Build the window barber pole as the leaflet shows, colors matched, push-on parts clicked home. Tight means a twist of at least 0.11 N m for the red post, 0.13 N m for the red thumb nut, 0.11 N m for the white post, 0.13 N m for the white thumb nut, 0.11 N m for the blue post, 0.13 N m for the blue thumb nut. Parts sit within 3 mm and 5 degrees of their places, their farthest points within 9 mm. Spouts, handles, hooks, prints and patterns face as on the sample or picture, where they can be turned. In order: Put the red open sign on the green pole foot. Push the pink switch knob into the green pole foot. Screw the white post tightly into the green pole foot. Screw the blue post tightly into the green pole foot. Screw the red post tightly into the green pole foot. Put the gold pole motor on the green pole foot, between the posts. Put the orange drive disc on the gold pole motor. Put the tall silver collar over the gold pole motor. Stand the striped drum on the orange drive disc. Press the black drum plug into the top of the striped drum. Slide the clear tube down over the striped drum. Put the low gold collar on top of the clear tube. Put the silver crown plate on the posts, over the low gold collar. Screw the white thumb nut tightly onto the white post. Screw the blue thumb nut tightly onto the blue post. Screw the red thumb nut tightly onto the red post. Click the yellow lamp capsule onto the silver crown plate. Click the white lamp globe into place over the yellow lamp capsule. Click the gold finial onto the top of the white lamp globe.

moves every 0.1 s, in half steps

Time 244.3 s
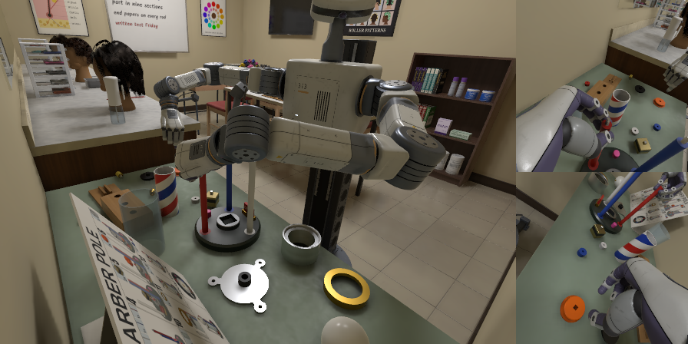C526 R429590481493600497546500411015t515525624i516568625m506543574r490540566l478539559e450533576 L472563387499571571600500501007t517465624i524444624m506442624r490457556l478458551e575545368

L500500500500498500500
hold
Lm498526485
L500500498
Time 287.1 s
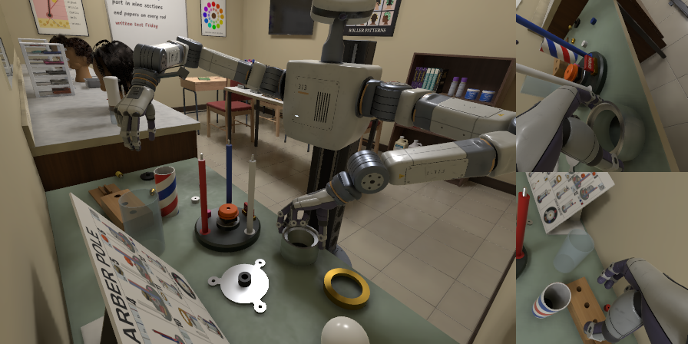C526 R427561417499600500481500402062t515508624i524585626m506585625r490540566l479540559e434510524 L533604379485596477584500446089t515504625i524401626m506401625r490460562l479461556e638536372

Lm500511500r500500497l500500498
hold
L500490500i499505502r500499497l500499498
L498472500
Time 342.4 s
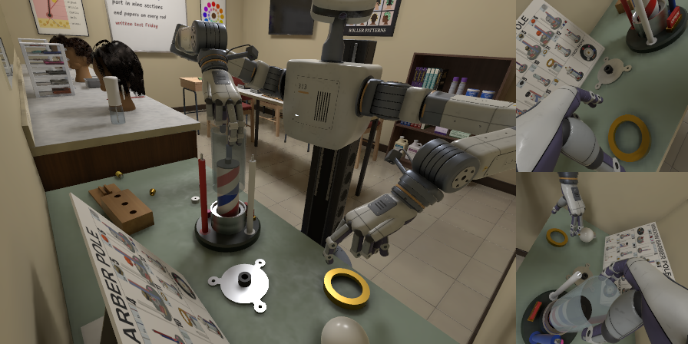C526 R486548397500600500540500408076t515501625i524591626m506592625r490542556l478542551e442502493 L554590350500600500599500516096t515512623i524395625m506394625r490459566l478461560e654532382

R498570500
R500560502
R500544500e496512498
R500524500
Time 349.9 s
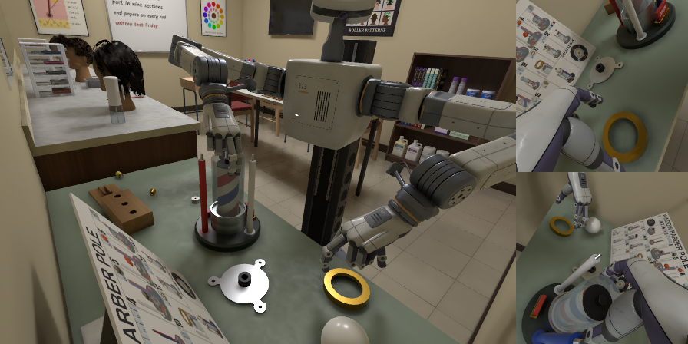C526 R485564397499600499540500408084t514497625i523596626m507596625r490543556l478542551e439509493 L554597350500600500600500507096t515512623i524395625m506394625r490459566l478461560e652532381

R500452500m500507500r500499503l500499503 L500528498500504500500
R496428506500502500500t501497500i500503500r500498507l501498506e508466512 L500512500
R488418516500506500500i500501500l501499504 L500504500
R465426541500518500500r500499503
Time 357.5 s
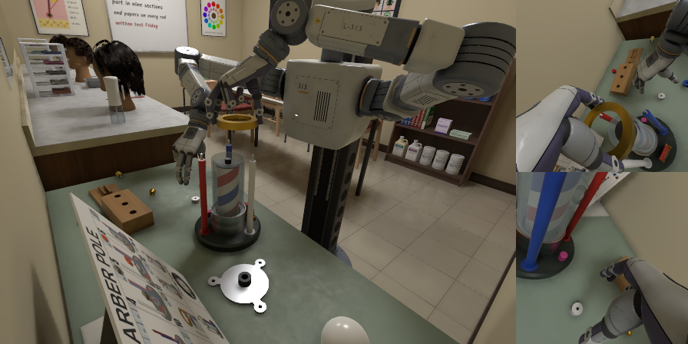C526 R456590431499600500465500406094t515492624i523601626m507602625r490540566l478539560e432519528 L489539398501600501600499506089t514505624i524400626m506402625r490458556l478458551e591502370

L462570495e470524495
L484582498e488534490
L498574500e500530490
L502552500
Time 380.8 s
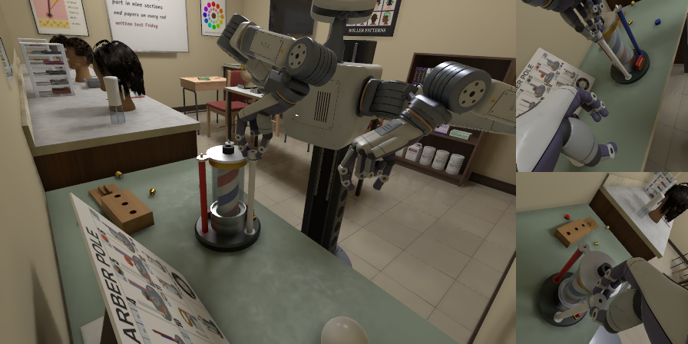C526 R501554390499600500417499556017t515530624i524562626m506562625r490543556l478541551e488498450 L558560369501600501600499499041t514481625i524426625m506426625r490459566l479461560e659530386

hold
hold
hold
R502502502500488500500t501507498i499495499m500496499
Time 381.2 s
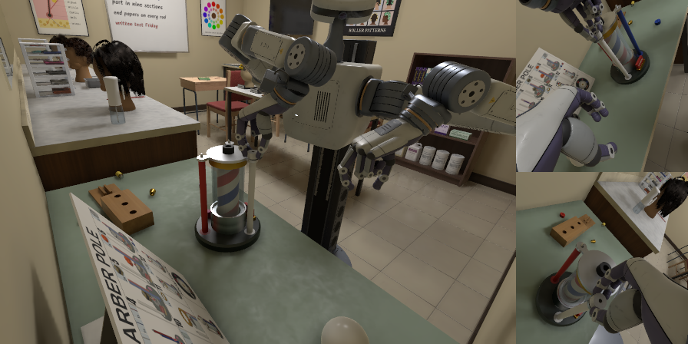C526 R501554390499600500418499557017t515530624i524562626m506562625r490543556l478541551e489498449 L558560369501600501600499499041t514481625i524426625m506426625r490459566l479461560e659530386

R502504502500472500500t500499500i500499500m500499500e476504507
R500504500500438498500t500498500i500502500m500502500e452506517
R500504500502406498500t499496500i500504500m500504500e427512528
R500500500500388500500t499495500i499507499m500506500r500499502l500499501
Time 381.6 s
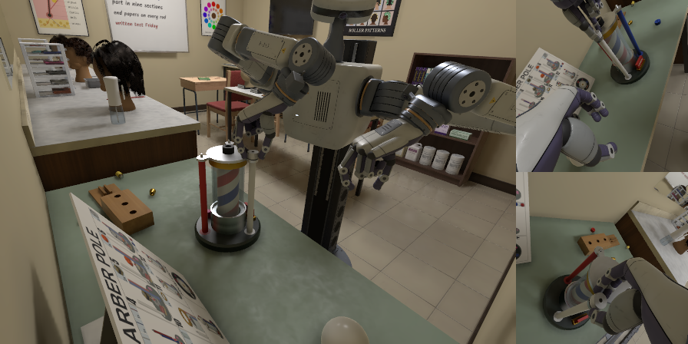C526 R501555390500600501401500512023t516527624i524565626m506565625r490543556l478541551e481498452 L558560369501600501600499499041t514481625i524426625m506426625r490459566l479461560e659530386

R500498500500384500500m500505500r500498504l500498505e425486552
R500498500500386500500t499499500m500502500r500499503
R500500500500388500500i501500500r500499506
R500502500500388498500t500501500m501500500l501500502
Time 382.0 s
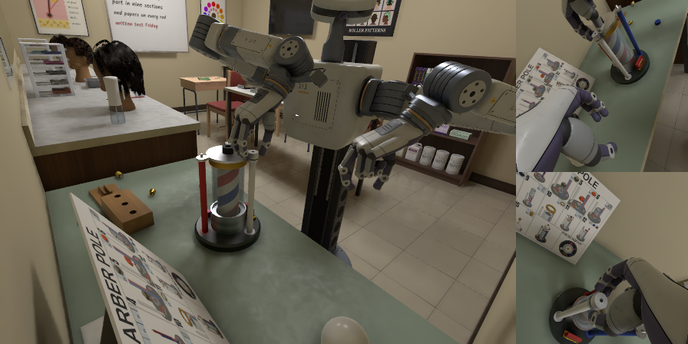C526 R501555390499600500422499437030t515525624i524570626m506568625r490541562l478539556e465497464 L558560369500600501600500499041t514481625i524426625m506426625r490459566l479461560e659530386

R498500500502386498500r500499505
R498500500500384498500i500499500r500500502l500500502
R498500500500386500500r500500502l500500502e432550558
R498500500500394500500
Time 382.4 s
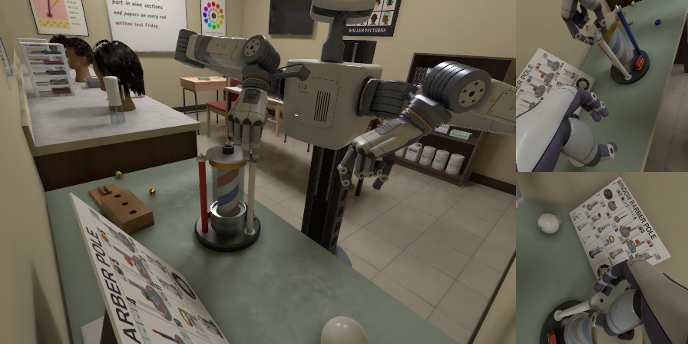C526 R501554390499600500491500400029t515525624i524569626m507569625r490541566l478539558e449506476 L558560369501600501600499499041t514481625i524426625m506426625r490459566l479461560e659530386

R500500498500398498500l500500502
R500502500502402498500
R498502500500402498500e490554494
R498500498500402498500l501500500e502542482
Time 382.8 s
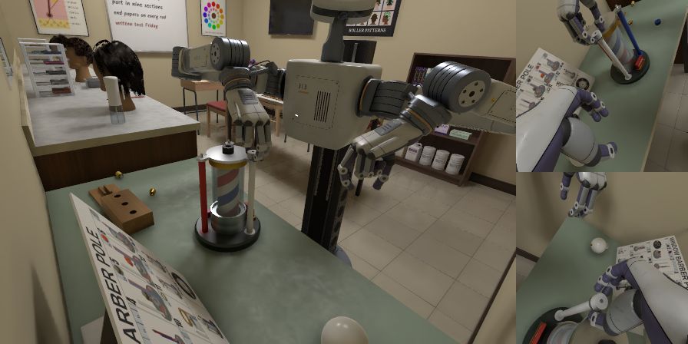C526 R501555390499600500556501417029t515525624i524569626m507569625r490541566l478539560e444517478 L558560369501600501600499499041t514481625i524426625m506426625r490459566l479461560e659530386

R500500498500398500500
R500500498500392500500
R500502500500388500500
R500500500500386500500e566516422
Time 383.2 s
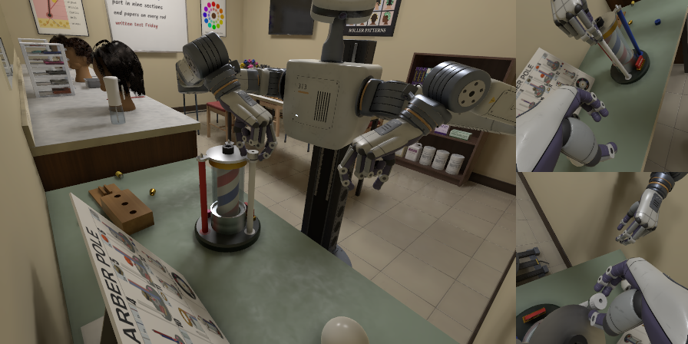C526 R501555390500600500597500477029t515525624i524569626m507569625r490541566l479539559e450526468 L558560369501600500600499499041t514481625i524426625m506426625r490459566l479461560e659530386

R502500500500384500500
R502500500500390500500e590484420
R502500500502412502500e580468442
R500498500502438502500e561462464
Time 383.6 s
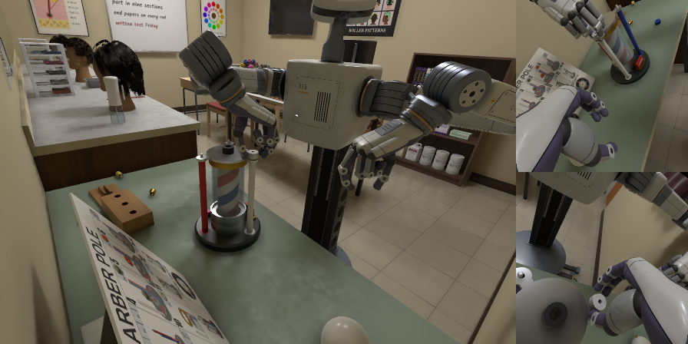C526 R501555390501600500592499540029t515525624i524569626m507569625r490541566l479539559e466524453 L558560369501600501600499499041t514481625i524426625m506426625r490459566l479461560e659530386

R498498500500470502500
R498500500500490502500
hold
hold
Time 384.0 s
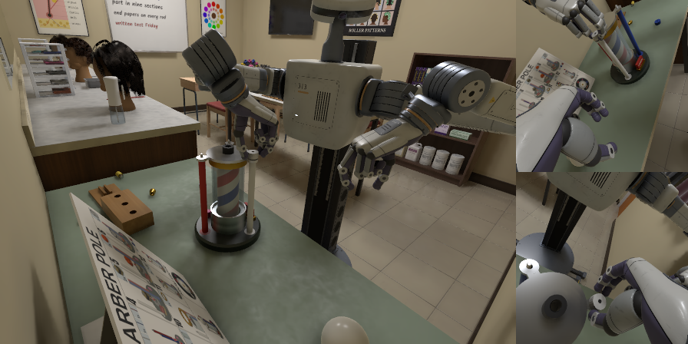C526 R501554390500600500586500552029t515525624i524569626m507569625r490541566l479539559e470521451 L558560369501600501600499499041t514481625i524426625m506426625r490459566l479461560e659530386

R500500500500506502500t500502500i500497500m500498500
R500498500500514500500t500505500i500494500m500496500e486492512
R498498500500522500500
R498500502500530500500t499500500i500494500m500496501
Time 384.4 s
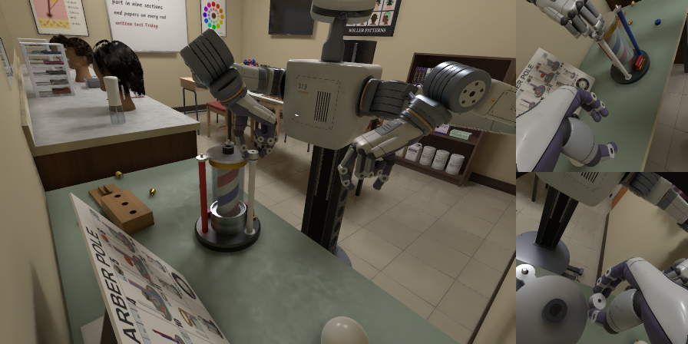C526 R501554390500600500590500544022t515528625i524564626m507565625r490541566l479539559e468520453 L558560369501600501600499499041t514481625i524426625m506426625r490459566l479461560e659530386

R500500502498550500500t500499500i500494500m500496501
R500500500498572500500i500499500m500495500e432498556
R498500500498596500500m500494500
R498500500500610500500t501504499i499496499m500498499e424478586
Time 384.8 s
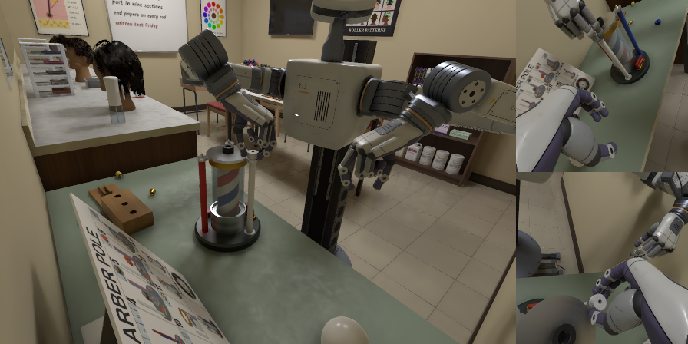C526 R501554390499600500600501499021t514526625i524562626m507562626r490541566l479539559e456519463 L558560369501600501600500499041t514481625i524426625m506426625r490459566l479461560e659529386

R498500500498614500500t501510498i498492498m499496498r500500498l500500499
R498500500498614500500t502515496i498490497m499493496r500500497l500500497e454444581
R498500500498606500500t502516496i498490497m499491496
R498500500498598498500r500500497l501500497e499414550
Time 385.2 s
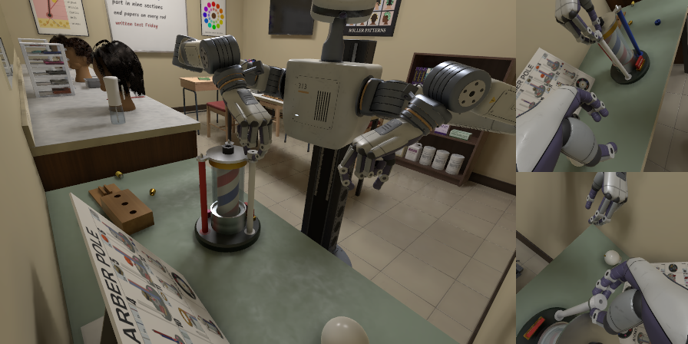C526 R501554390499600501564501423017t514529624i524560626m506561626r490540563l479539557e447509478 L558560369501600501600499499041t514481625i524426625m506426625r490459566l479461560e659529386

R500498500498594500500r500500497
R500498500498592500500l501501498
R500500500498590502500r500500497l500500498
R498500502500592502500e572408492
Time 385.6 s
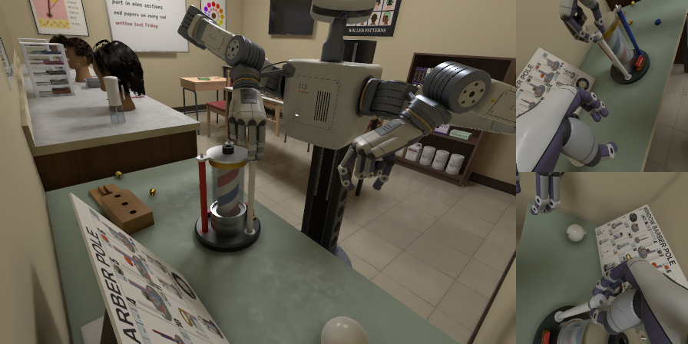C526 R501554390500600500506500400016t514529624i524560626m506561626r491540560l479540554e453491482 L558560369501600501600499499041t514481625i524426625m506426625r490459566l479461560e659529386

R500498502500596502500r500500497l500500498
R500498500500602502500
R500498500500610502500e603446453
R500498502500614504500i498490496r499501499l500501499
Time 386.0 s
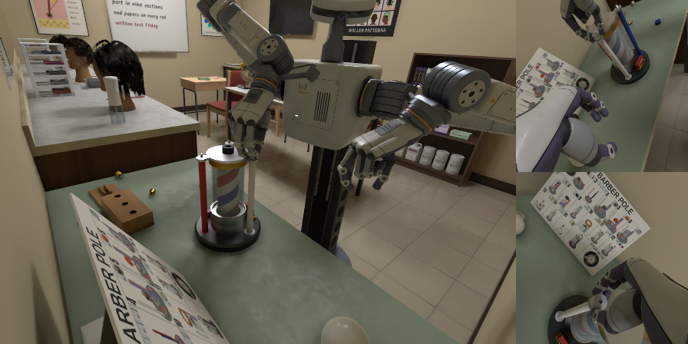C526 R501554390501600500439501421017t514529624i524560626m506562626r491540558l479540552e470477476 L558560369501600501600499499041t514481625i524426625m506426625r490459566l479461560e659530386

R500498502500616504500e580504430
R502498500500616504500e538554417
R500498500500618502500r500501499l500501499e516588410
R502498500502616500500e512608412
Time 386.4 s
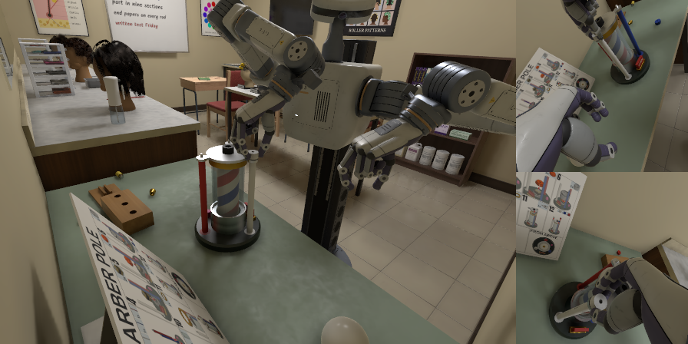C526 R500554389500600499400500490017t514529624i524560626m506561626r490542557l478541551e480484461 L558560369501600500600499499041t514481625i524426625m506426625r490459566l479461560e659529386

R502498502502618500500e520608421
R502498502502604502500r500501499e540564445
R504498502502580502500e553516469
R504498502502552502500e546494485
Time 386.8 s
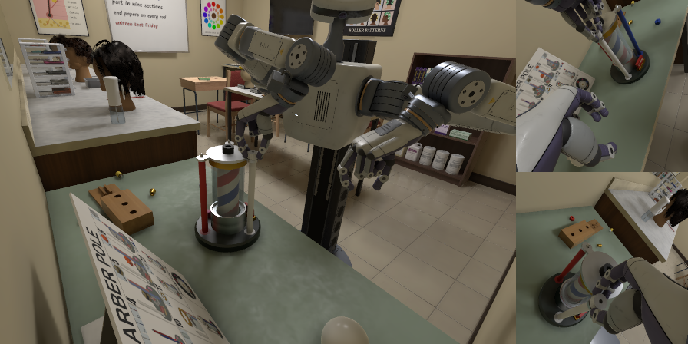C526 R500555390500600500413500549016t514529624i524560626m506562626r490542556l478542551e486498450 L558560369501600501600499499041t514481625i524426625m506426625r490459566l479461560e659529386

R504498502500524500500
R502498500
hold
hold
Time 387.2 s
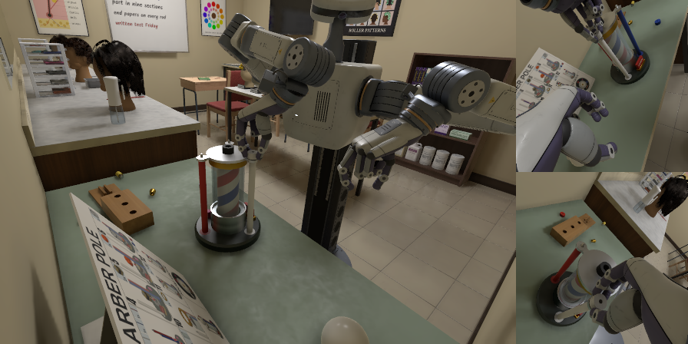C526 R500554390500600500419500558017t514529624i524560626m506561626r490542556l478542551e489497449 L558560369501600501600499499041t514481625i524426625m506426625r490459566l479461560e659529386

R504498500502488500500t501509498i499493498m500495498
R502498500502472500500t500503499i499497499m500498499e478506507
R502498502500438500500t500499500i500501500m500501500e452508517
R502500502500406500500t500497500i500503500m500503500e427510528
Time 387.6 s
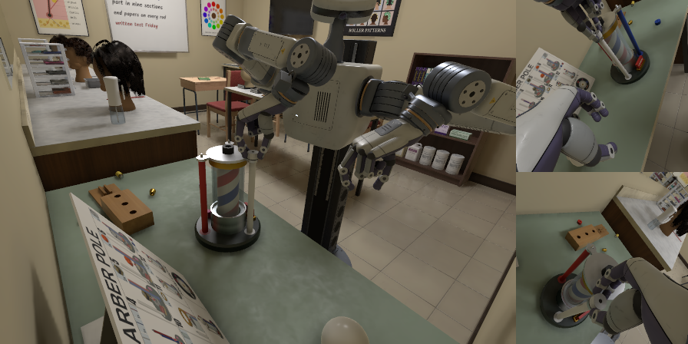C526 R501554390500600500408500540019t515528624i524562626m506563626r490542556l478542551e485498451 L558560369501600501600499499041t514481625i524426625m506426625r490459566l479461560e659530386

R502500500500388500500t499495500i500504500m500505500
R500498500500386500500t500494500i499507499m500507499r500500503l500499504e425486552
R500498500502386500500t500498500i499506499m500505499r500499504l500499503e426482562
R500500500502386500500t501501500i500503500m500502500r500498507l501498506
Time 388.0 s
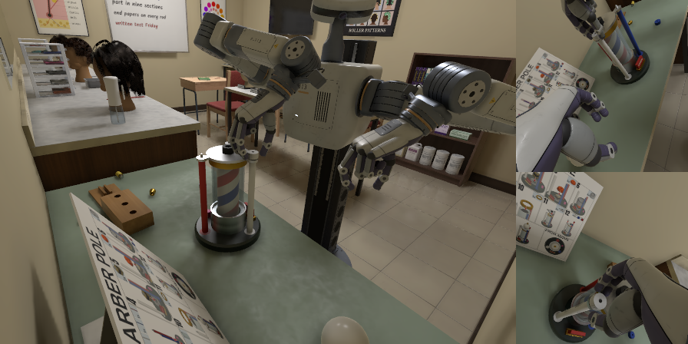C526 R501554390499600501411500454031t514523624i524569625m506570625r490542559l478541554e469496460 L558560369501600501600499499041t514481625i524426625m506426625r490459566l479461560e659530386

R500500500502384498500r500499504l500499503
R498500502500386498500i500499500m500499500r500500504l500500503
R498502502500388498500r500500502l500500502
R500502500500388498500r500500502
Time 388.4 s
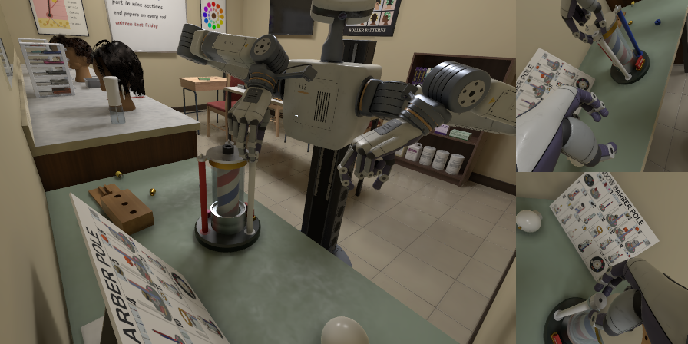C526 R501554390499600501472500404029t515525624i524568625m506569625r490541564l478540558e453502473 L558560369501600501600499499041t514481625i524426625m506426625r490459566l479461560e659530386

R500500498500392498500r500500502
R498500498500398498500r500500502l501500501e463554527
R498502500500402498500r500499501
R498502498500404498500
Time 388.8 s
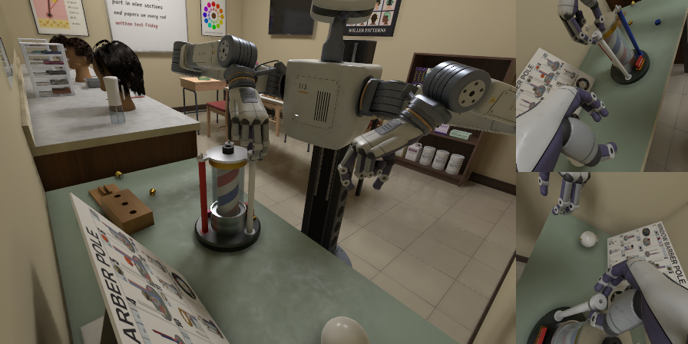C526 R501554390499600500541500409029t515525624i524568625m506569625r490540566l479540559e445514479 L558560369501600500600499499041t514481625i524426625m506426625r490459566l479461560e659530386

R498502498500402500500e505550474
R500502498500396500500
R500500500500392500500
R500502500502386500500e552532429
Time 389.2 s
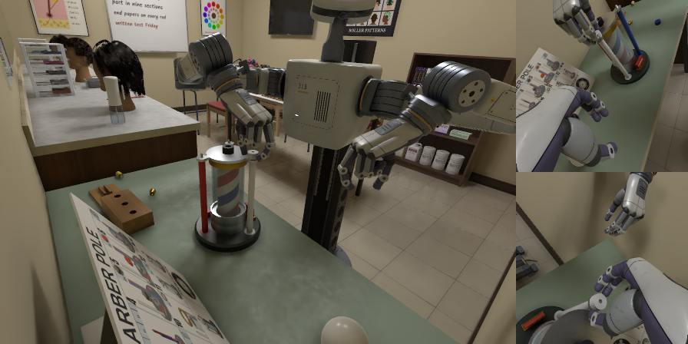C526 R501554390500600500591500459029t515525624i524569625m506569625r490540566l479540559e447524472 L558560369501600500600499499041t514481625i524426625m506426625r490459566l479461560e659530386

R500500500500384500500
R502500498500384500500
R502500500502392500500e590484422
R502500500502412502500e580466444
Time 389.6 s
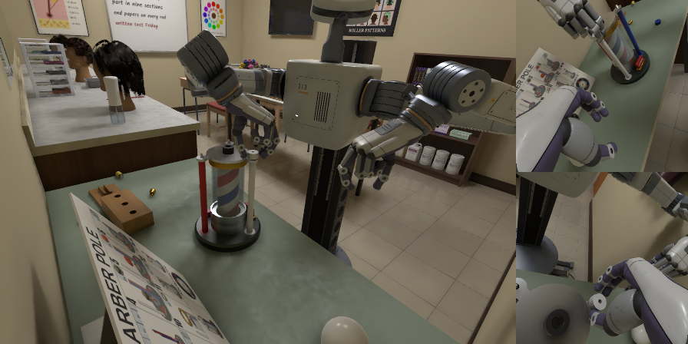C526 R501554390501600500596499527029t515525624i524569625m506569625r490540566l479540559e463525456 L558560369501600500600499499041t514481625i524426625m506426625r490459566l479461560e659530386

R500498500500440502500e557462464
R498498500500470502500
R498500502500490502500
hold
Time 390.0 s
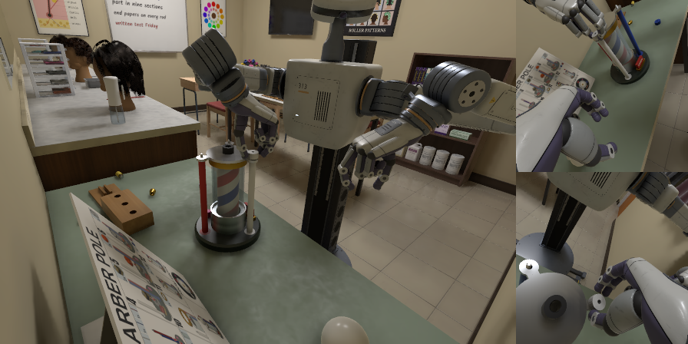C526 R501554390500600500585500552029t515525624i524569625m506569625r490540566l479540559e470521451 L558560369501600501600499499041t514481625i524426625m506426625r490459566l479461560e659529386

R498502500
Rt500502500i500498500m500498500
R500500500500504500500t500505500i500495500m500495500
R500498500500512500500e490492506
R498498500500520500500t500502500i500495500m500495500e482484515
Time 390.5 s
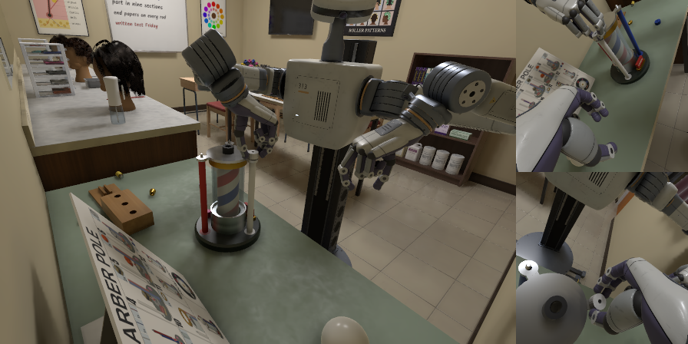C526 R501554390500600500587500549022t515528625i524565625m506565625r490540566l479540559e469520452 L558560369501600501600499499041t514481625i524426625m506426625r490459566l479461560e659529386

R500500500500526500500t500499500i500495500m500495500
R500500500500542500500i500499500m500495500
R500500500500566500500t501506499i500499499m500499499
R498500500500590500500t502513497i499497499m500499499r500501498l500500499
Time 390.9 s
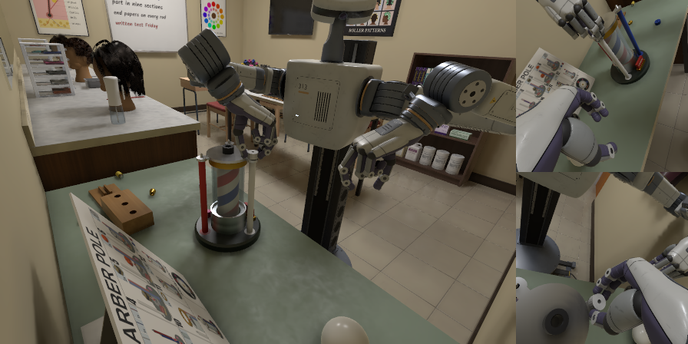C526 R501554390499600501598501521020t515527625i524562625m506561626r490540566l479540559e461519458 L558560369500600501600500499041t514481625i524426625m506426625r490459566l479461560e659530386

R498500502498606500500t502518495i499493498m500496497r500500497l500500497e420488582
R500498502498612500500m500494497
R502498502498616500500i498491497m500493497r500500497e448448583
R502498500498610500500m500492497r500500497l501501498
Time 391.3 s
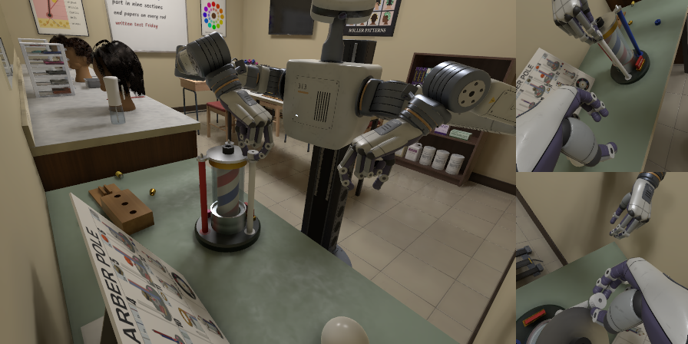C526 R501554390499600501585502448017t514530624i524562625m506562625r490540563l479540556e448514474 L558560369501600501600499499041t514481625i524426625m506426625r490459566l479461560e659530386

R502498500498600500500l501501498
R502498500498594500500r500500497l500501498e515406538
R502498500498592500500
R502498500498590500500t504515496i499492498r500501497l500500498
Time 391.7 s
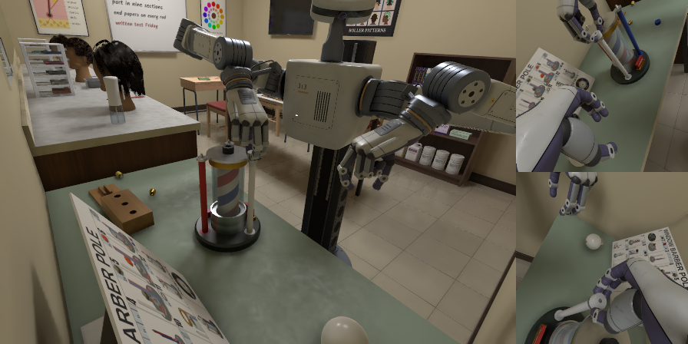C526 R501554390500600501533501406017t514530624i523562625m506562625r490540559l479541554e450496482 L558560369501600501600499499041t514481625i524426625m506426625r490459566l479461560e659530386

R502498500498590502500
R502498500498596502500l500501498e580412484
R502498500498598502500r499501499
R502498500500606502500e603438457
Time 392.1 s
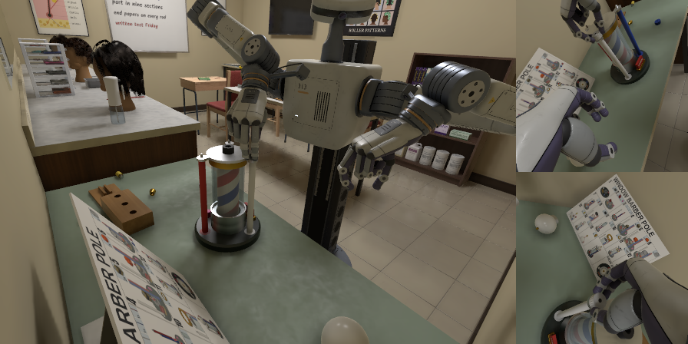C526 R501554390500600500470500405017t514530624i524562626m506562625r490541557l478542552e464480480 L558560369501600501600499498041t514481625i524426625m506426625r490459566l479461560e659530386

R502498498500614502500
R502498498500618502500r500501499l500500499e592490433
R502498498500618502500e552540421
R502498498500616502500e522578415
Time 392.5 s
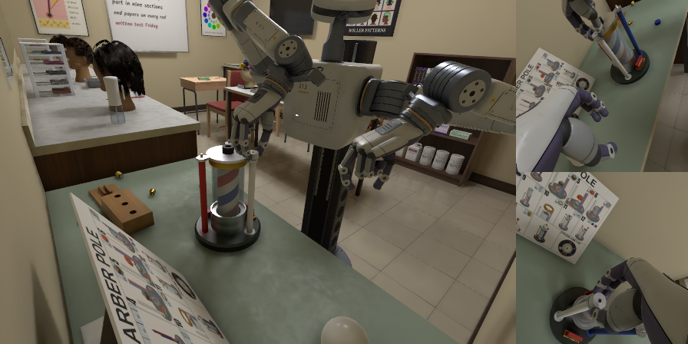C526 R501554390500600500410500455017t514530624i524562626m506562625r490542556l478542551e480478467 L558560369501600500600499499041t514481625i524426625m506426625r490459566l479461560e659530386

R500498498500616502500e510602412
R502498498500616502500e514612416
R500498500502610502500
R500498500502588500500e547534461
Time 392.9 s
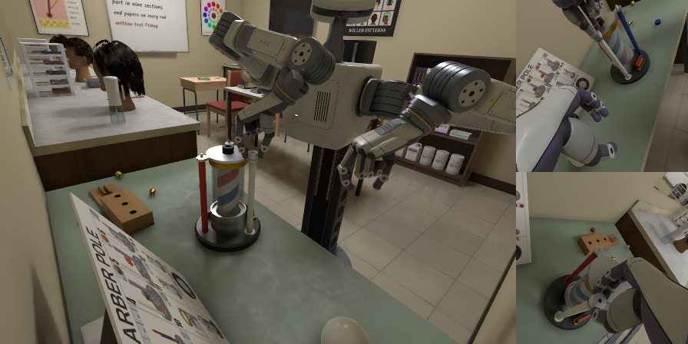C526 R501555390500600499403500523017t514530624i524562626m506562625r490542556l478542551e483497452 L558560369501600500600499499041t514481625i524426625m506426625r490459566l479461560e659530386

R502498500500562500500e549496481
R502496500500532500500
hold
hold
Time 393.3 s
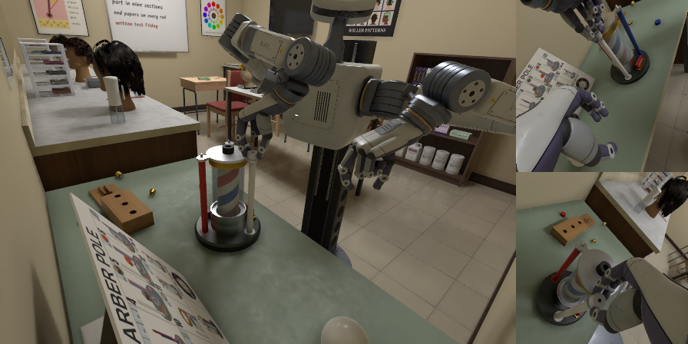C526 R501554390500600500418500557017t515530624i524562626m506562625r490542556l478542551e489497449 L558560369501600500600499499041t514481625i524426625m506426625r490459566l479461560e659530386

hold
R500498500500490502500t503514496m500494497r500501500
R500500500500472500500t501506499i499496499m500497499e478506505
R500498500500438500500t500499500i500501500m500501500r500499500e452508517
